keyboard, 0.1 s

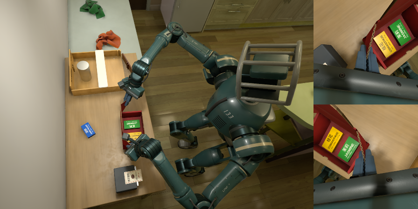R -36 881 484, -28 88 -38, -80 0 59, 2. L -2 890 264, -38 88 29, 61 0 79, 2. Base. Camera 1817, 12 87 48, 99 -14 0

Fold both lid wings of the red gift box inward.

R> d3 s3 e6 L> d2 w3 q6
